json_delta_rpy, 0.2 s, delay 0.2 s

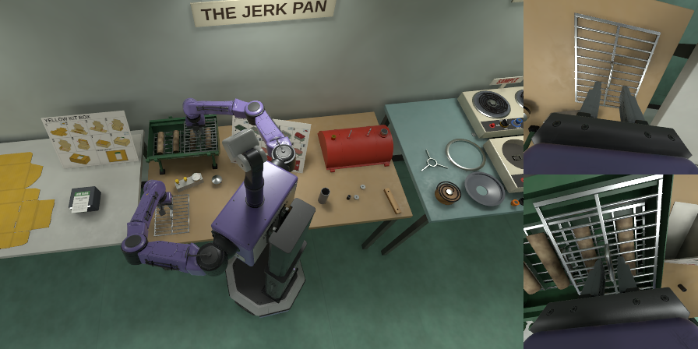R 625 -310 178, -2 -2 -100, -77 -63 2, 25. L 521 111 103, 0 0 -100, 78 63 0, 35. Base. Camera -227 387 1591, 26 -41 -88, -84 -54 0

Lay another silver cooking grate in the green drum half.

{"left": {"position": {"x": -0.5, "y": -0.9, "z": -16.1}}}
